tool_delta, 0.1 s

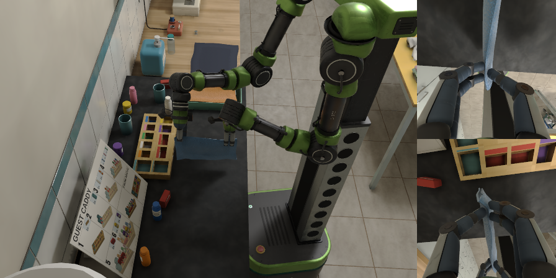R -82 1240 1127, 0 100 0, 7 0 100, 2, tips 0 -8 142, 12 11 145, -12 10 144. L 107 1241 1116, 0 100 0, 7 0 100, 2, tips 0 9 142, 12 -10 145, -12 -9 144. Base. Camera 1416, 2 74 67, 100 -2 0

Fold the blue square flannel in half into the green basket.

R500500500500500500498t500522487i500481491m500482492 L500500500500500500498t500478487i500519491m500518491 B500500500
